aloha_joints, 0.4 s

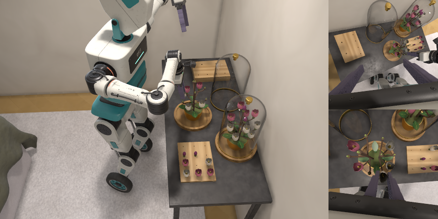R joints 93 10 -89 111 -98 90 -91, 375 31 222, 20 4 -98, 20 -98 0, 24. L joints 116 92 -59 127 126 -108 63, 281 325 445, 33 -27 -90, 18 -92 34, 128. Torso joints 389. Base. Camera 677 -1008 1336, -24 61 -75, 93 36 -1
[2.021, 1.599, -1.032, 2.212, 2.200, -1.882, 1.094, 1.00, 1.628, 0.182, -1.553, 1.938, -1.718, 1.578, -1.582, 0.19, 0.389, 0.000, 0.000, 0.000]

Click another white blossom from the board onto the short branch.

[2.020, 1.599, -1.032, 2.212, 2.200, -1.882, 1.095, 1.00, 1.620, 0.185, -1.562, 1.939, -1.729, 1.570, -1.583, 0.16, 0.389, 0.000, 0.000, 0.000]
